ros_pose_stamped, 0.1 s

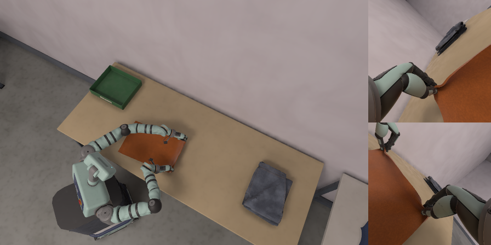R 630 -101 875, 42 -17 -89, 82 -36 45, 0, tips 14 33 105, 18 44 106, 3 44 106. L 827 65 874, 39 -25 -88, -74 48 -47, 0, tips 12 -31 105, 18 -41 105, 4 -38 106. Base. Camera 454 -600 2741, 21 39 -90, 90 -44 2
right_pose: {position: {x: 0.6301, y: -0.1006, z: 0.8754}, orientation: {x: 0.813, y: 0.534, z: 0.132, w: 0.192}}
right_gripper: {position: 0.0000}
right_thumb: {thumb_x: 0.0137, thumb_y: 0.0328, thumb_z: 0.1054}
right_index: {index_x: 0.0177, index_y: 0.0439, index_z: 0.1060}
right_middle: {middle_x: 0.0034, middle_y: 0.0437, middle_z: 0.1061}
left_pose: {position: {x: 0.8270, y: 0.0653, z: 0.8742}, orientation: {x: -0.463, y: 0.853, z: -0.212, w: 0.116}}
left_gripper: {position: 0.0000}
left_thumb: {thumb_x: 0.0115, thumb_y: -0.0311, thumb_z: 0.1046}
left_index: {index_x: 0.0177, index_y: -0.0408, index_z: 0.1051}
left_middle: {middle_x: 0.0038, middle_y: -0.0377, middle_z: 0.1056}
base: {forward: 0.0000, left: 0.0000, turn_left: 0.000}

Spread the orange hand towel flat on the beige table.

right_pose: {position: {x: 0.6338, y: -0.1052, z: 0.8626}, orientation: {x: 0.819, y: 0.529, z: 0.123, w: 0.187}}
right_thumb: {thumb_x: 0.0165, thumb_y: 0.0671, thumb_z: 0.0869}
right_index: {index_x: 0.0156, index_y: 0.0210, index_z: 0.0940}
right_middle: {middle_x: 0.0043, middle_y: 0.0312, middle_z: 0.0989}
left_pose: {position: {x: 0.8310, y: 0.0607, z: 0.8611}, orientation: {x: -0.459, y: 0.856, z: -0.208, w: 0.113}}
left_thumb: {thumb_x: 0.0168, thumb_y: -0.0620, thumb_z: 0.0880}
left_index: {index_x: 0.0154, index_y: -0.0209, index_z: 0.0944}
left_middle: {middle_x: 0.0045, middle_y: -0.0275, middle_z: 0.0990}
base: {forward: 0.0000, left: -0.0001, turn_left: 0.000}
